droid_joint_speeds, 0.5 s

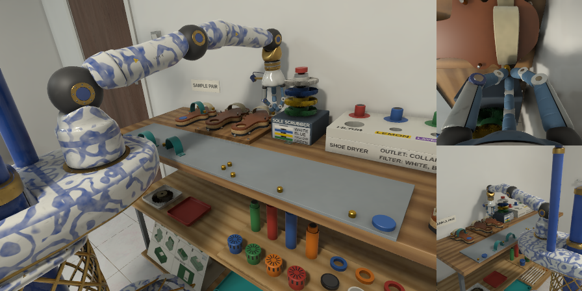R joints 7 72 -16 29 15 77 14, 717 -124 78, 5 -1 -100, 87 -48 5, 7, tips 0 -11 147, 10 6 147, -10 6 147. Torso joints 542. Base. Camera -159 -640 370, 66 64 -40, 66 -74 -10

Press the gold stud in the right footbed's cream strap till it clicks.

[0.00, 0.10, 0.01, -0.02, 0.00, -0.07, 0.01, 0.96, 0.000, 0.039, -0.024, -0.048, -0.027, -0.038, 0.048, -0.028, -0.038, -0.001, 0.000, 0.000, 0.000]
